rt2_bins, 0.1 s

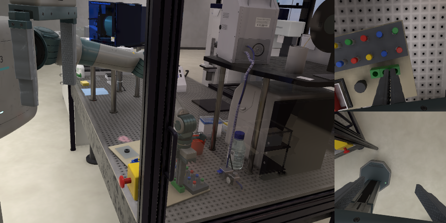R 359 -220 1446, 0 0 -100, 0 -100 0, 128. L 580 355 915, 0 0 -100, 61 -79 0, 3. Base. Camera 623 -692 1597, -11 93 -34, 99 14 7

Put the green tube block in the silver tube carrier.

0 128 128 128 128 128 128 0 122 131 134 128 128 114 255 128 128 128
